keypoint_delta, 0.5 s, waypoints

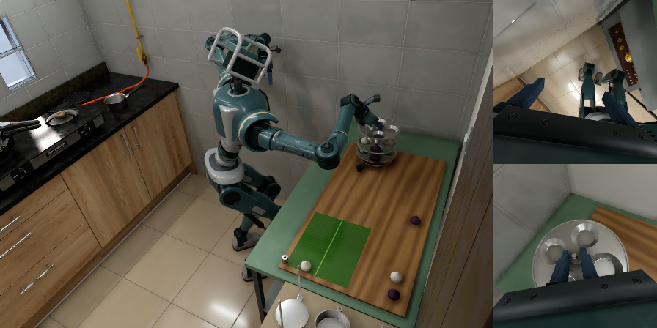R 479 944 1403, 69 71 16, 22 0 -97, 21. L 4 876 1861, 0 100 0, 28 0 -96, 110. Base. Camera 1143, -7 61 79, 99 12 0

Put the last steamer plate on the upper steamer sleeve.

R500526501505499477495499518 L500500500 B500500500
